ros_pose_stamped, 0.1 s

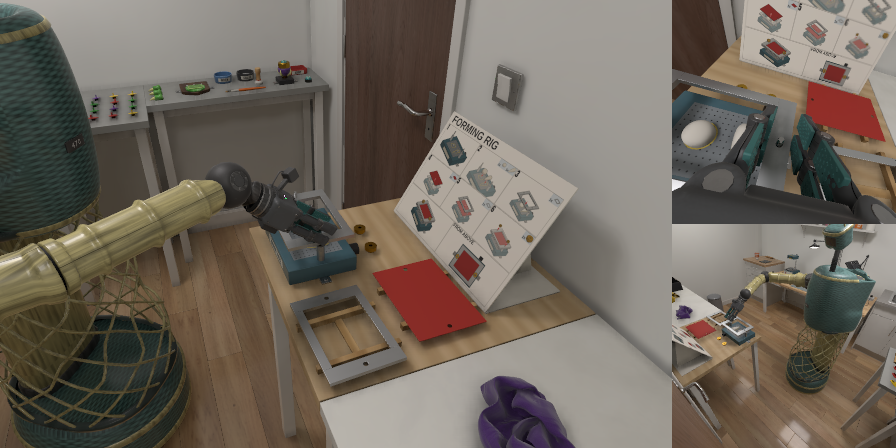R 826 -81 122, 65 45 -62, 55 -83 -3, 29. Base. Camera 1048 -918 706, -18 81 -55, 98 22 0
pose: {position: {x: 0.8262, y: -0.0810, z: 0.1225}, orientation: {x: -0.863, y: -0.252, z: -0.416, w: 0.139}}
gripper: {position: 0.0294}
base: {forward: 0.0000, left: 0.0000, turn_left: 0.000}

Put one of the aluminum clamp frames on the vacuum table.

pose: {position: {x: 0.8263, y: -0.0826, z: 0.1211}, orientation: {x: -0.864, y: -0.250, z: -0.414, w: 0.143}}
gripper: {position: 0.0010}
base: {forward: -0.0001, left: 0.0000, turn_left: 0.000}
